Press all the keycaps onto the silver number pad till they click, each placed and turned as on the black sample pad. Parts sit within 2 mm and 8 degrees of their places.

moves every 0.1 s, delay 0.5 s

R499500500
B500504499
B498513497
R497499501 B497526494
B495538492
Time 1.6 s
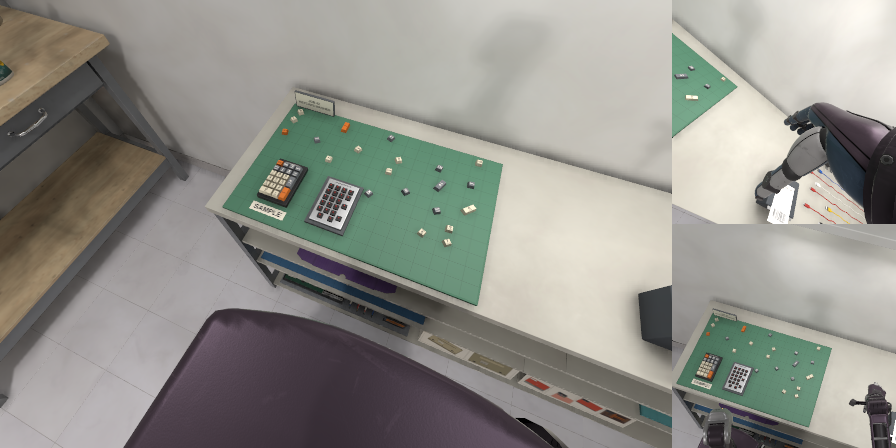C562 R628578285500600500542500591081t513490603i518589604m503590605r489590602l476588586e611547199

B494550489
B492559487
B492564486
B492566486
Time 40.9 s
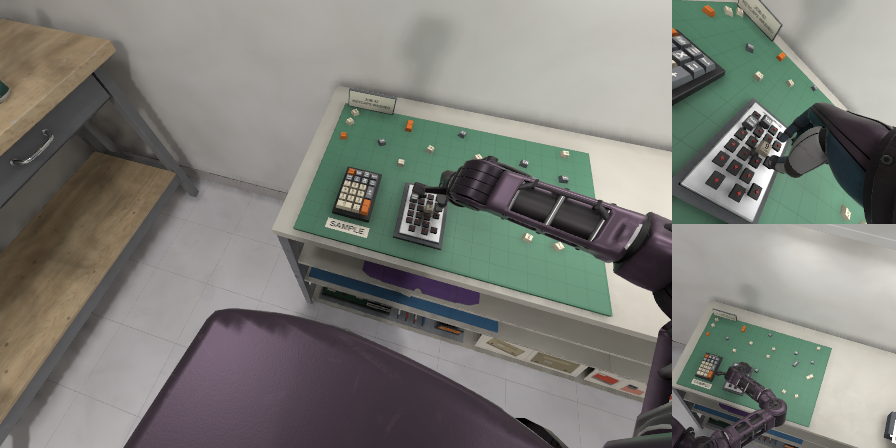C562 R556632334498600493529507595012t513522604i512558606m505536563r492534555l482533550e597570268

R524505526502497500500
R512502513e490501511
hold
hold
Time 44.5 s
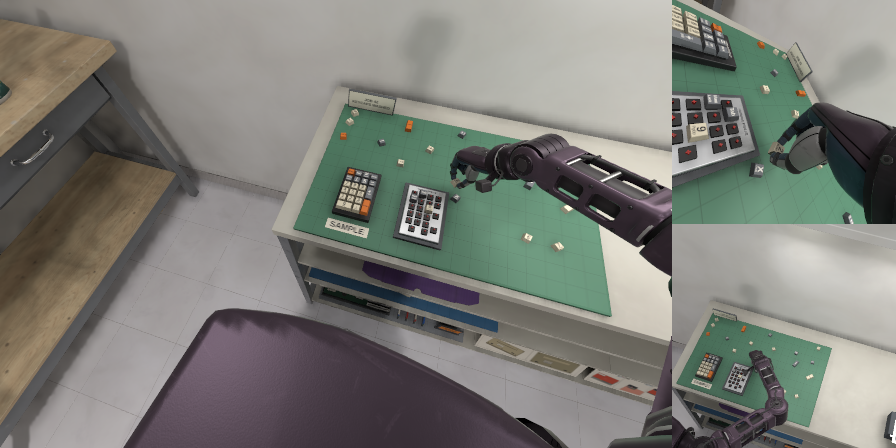C562 R566632347501600500456500590005t512527604i513551605m506537556r492535550l482534545e598566268

R473501476499474500500
R483502485499484501500
hold
R496501497500497500500
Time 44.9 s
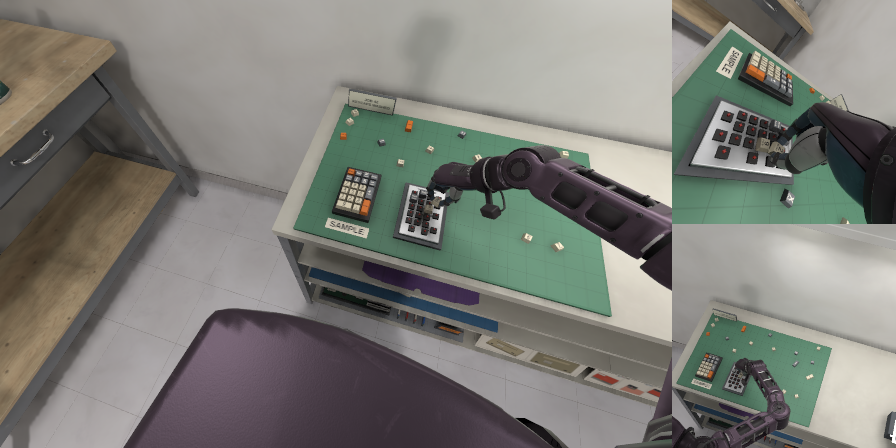C562 R553632333500600500419500558005t512527604i513551605m506537556r492535550l482534545e600569265

hold
hold
hold
hold
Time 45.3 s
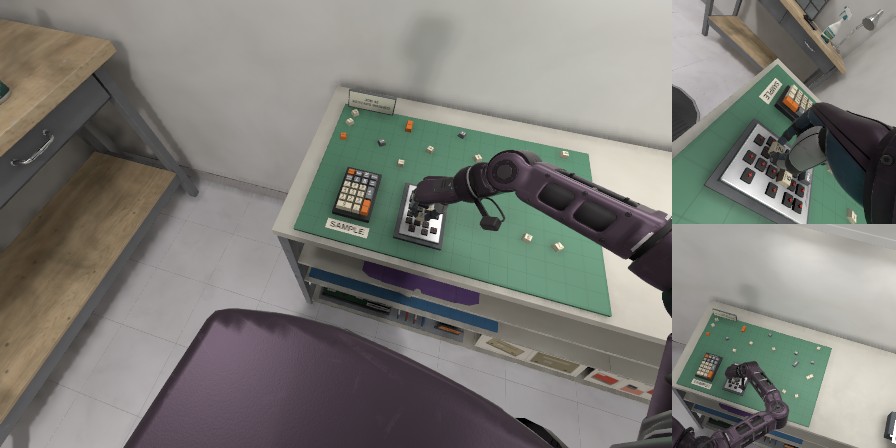C562 R545633326500600500405500532005t512527604i513551605m506537556r492535550l482534545e599570266

hold
R500503500
R500506499
R499508499
R499506500t501504499i500496499
R499504500t500501500i500499500
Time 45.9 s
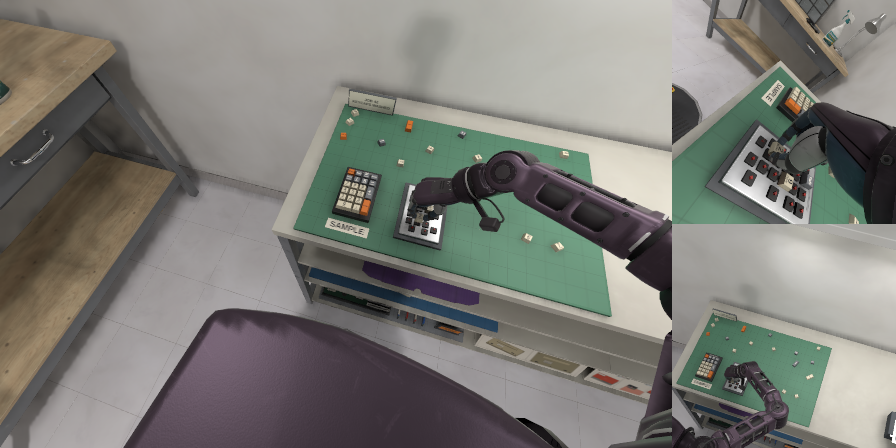C562 R544633325500600500404500529005t512527604i513551605m506537556r492535550l482534545e598570266

Rt500499500i500501500
Rt500497500i500503500
Rt500496500i500504500
hold
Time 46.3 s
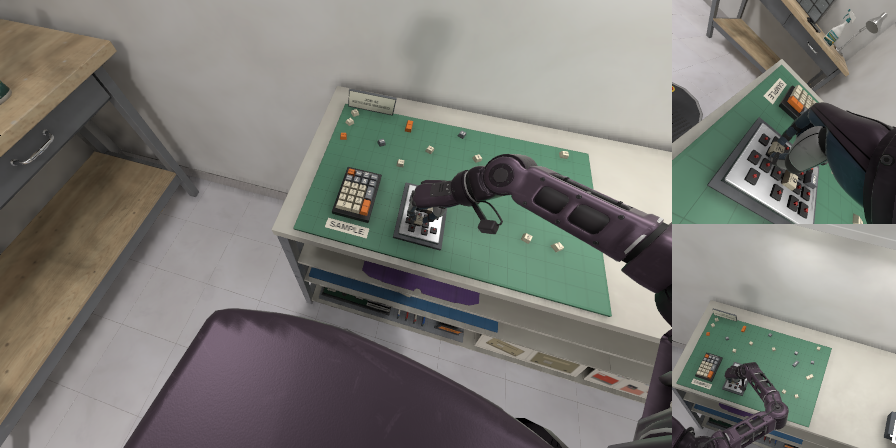C562 R544635325500600500404500529005t512527604i513551605m506537556r492535550l482534545e598571266

Rt500497500
Rt500497500
Rt500497500
hold
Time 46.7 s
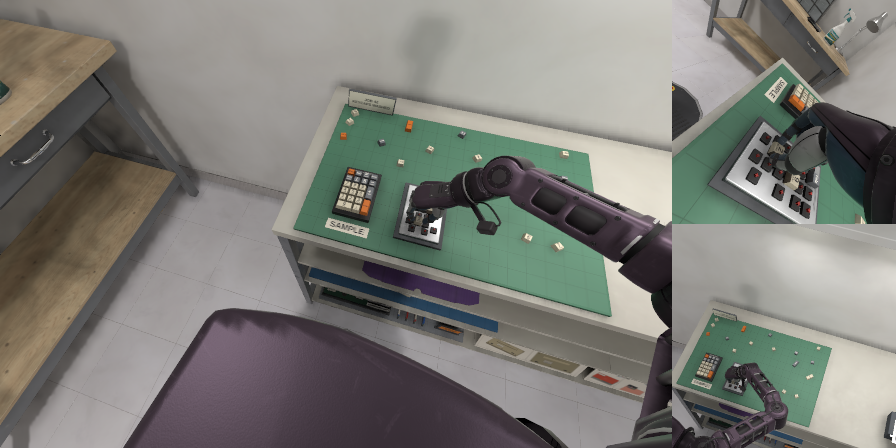C562 R544636325500600500404500529007t512525605i513553605m506537556r492535550l482534545e598572266

Rt500498500
Rt500500501
R499497500499500499500t500501500
R501491500499500497500
R504488499498500494500i500501500m500500502r500500501l500500501
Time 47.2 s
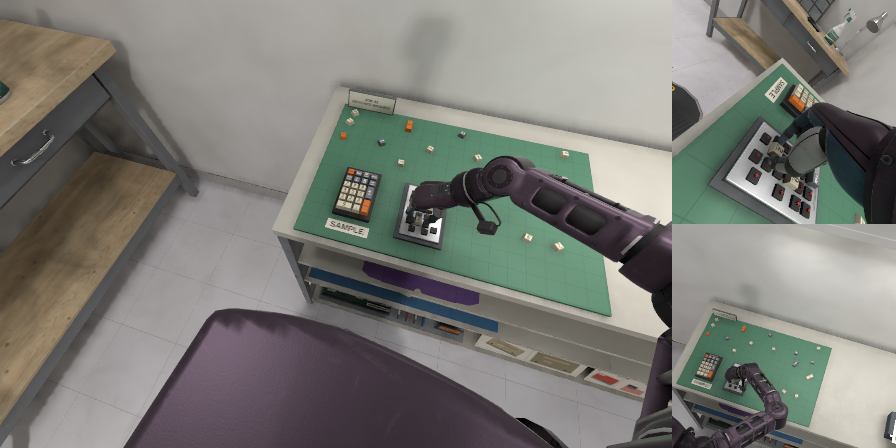C562 R544636325500600500404500529012t512521604i513555605m506537556r492535550l482534545e598572266

R510490498497500491500m500499503r500500502l500500502
R510495498497500492500m500499503
R506499498499500495500m500499503l500500502
R501503499m500500502r500500502
R499507499m500500502
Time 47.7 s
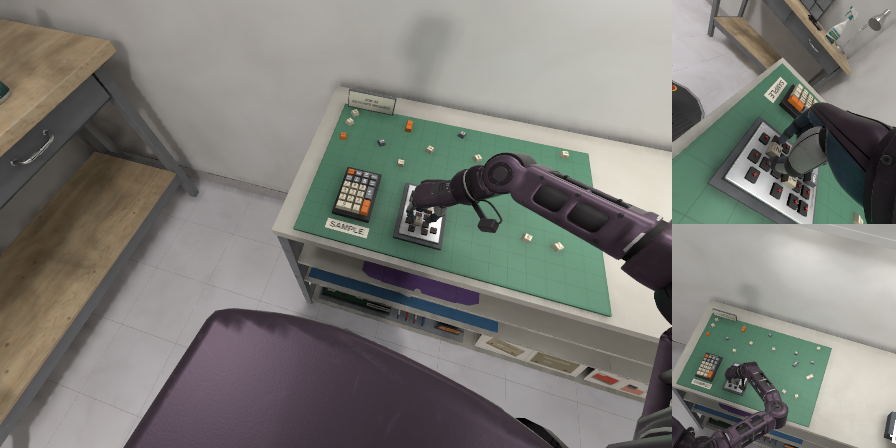C562 R545634325503600499404503529012t512522604i513555605m506537556r492535550l482534545e598571266

R498508500l500500501
R499508500m500501501r500500502l500500501
R500508499i499502500m500501501
Ri499503501r500499502l501499502
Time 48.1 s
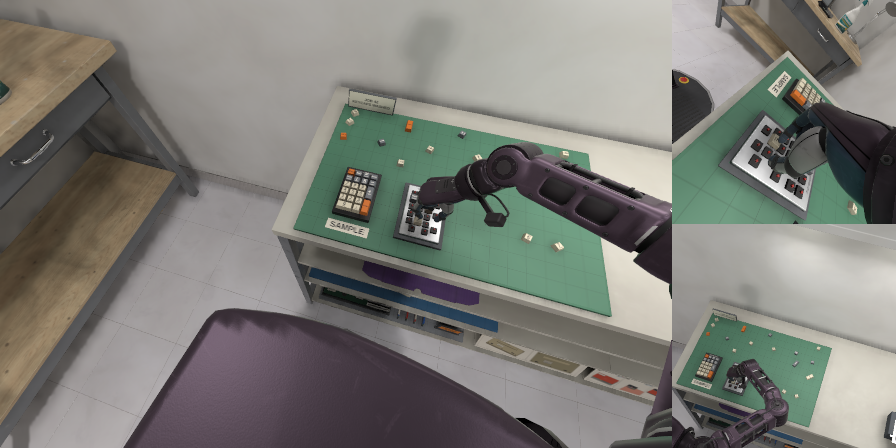C562 R548633324511599497405511529012t512522604i513556606m506536559r492535552l482534547e598567267

R501507499i499504501
Ri499505501
hold
R501506499i499506502
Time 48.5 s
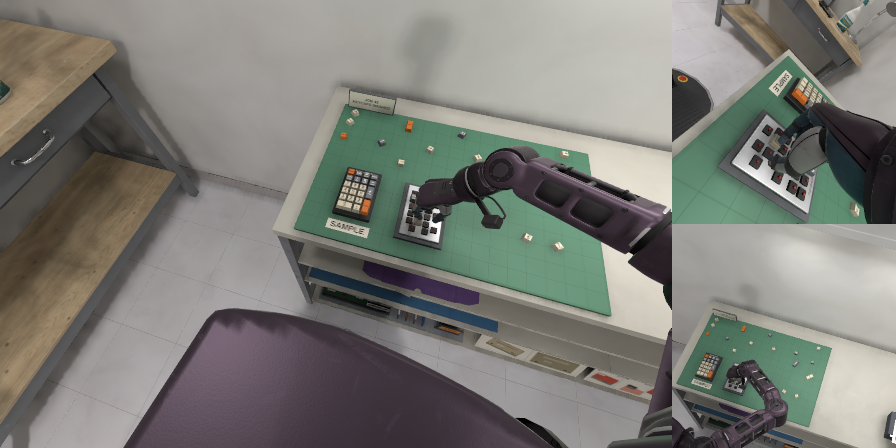C562 R548634325511599497405511529010t512522604i513554605m506536561r492534553l482534548e598568268

R501499499
R503493499499501499500i499507502
R510493499500502501500
R521494497501504504500i500501500e511497485
R538498494502506505500i500497499m499500501e516499475
R552499492502508505500i501496499e518500468
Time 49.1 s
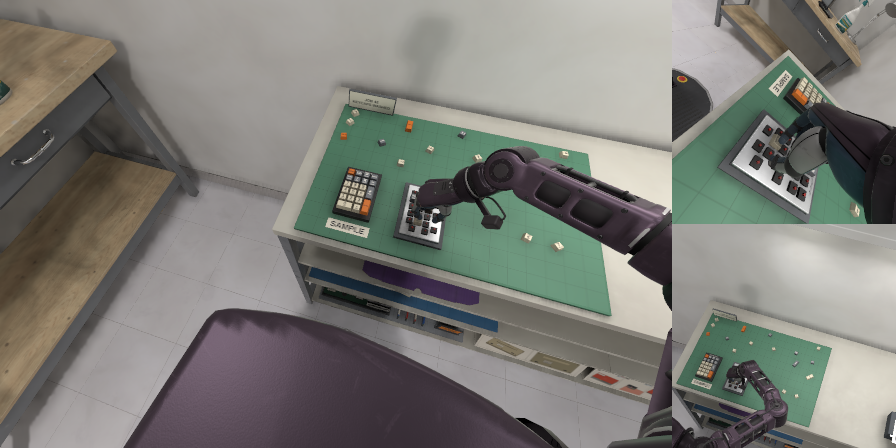C562 R548634325511599497405511529011t512522604i513554605m506536562r492534555l483533550e598569268

R560502492502510505500e516503467
R562504491502511505500e513504469
R561504491502510503500
R561504492501510501500
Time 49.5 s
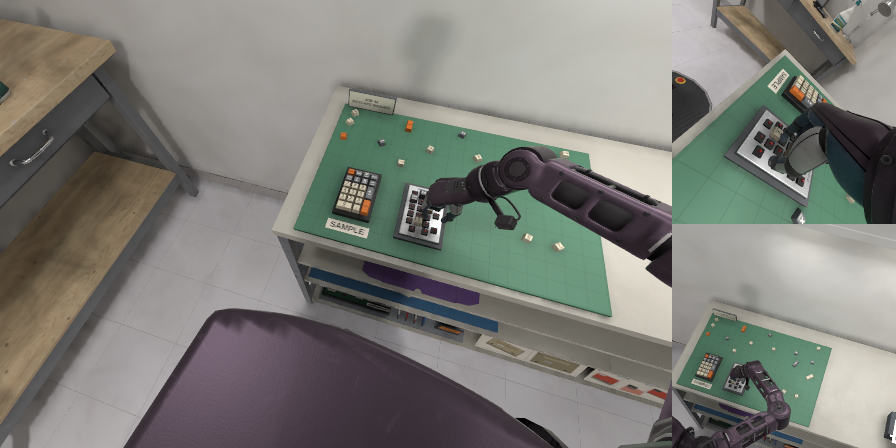C562 R552632324509600497406509532014t512522604i512560606m506536562r492534555l483533550e600567264

R560504492500510500500
R558504492500510500500
R547504493500508500500
R533502495500506499500
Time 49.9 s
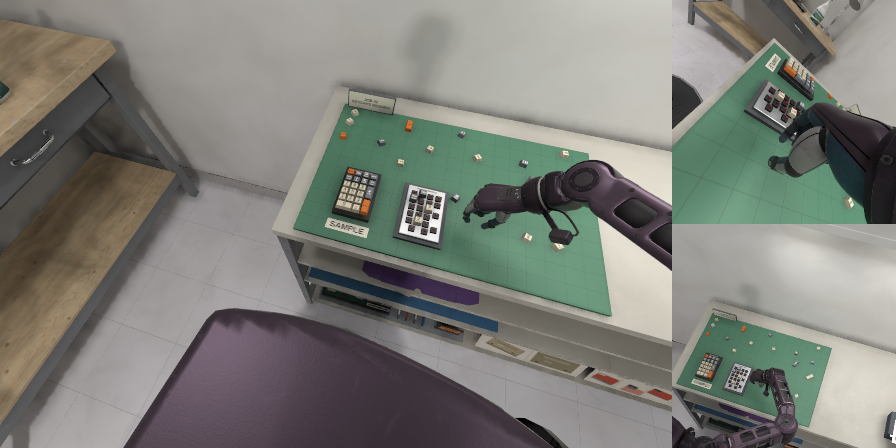C562 R576633321500600499411501545012t512522604i513557605m505536562r492534555l483533550e606568252

R516501498
hold
R499499500
hold
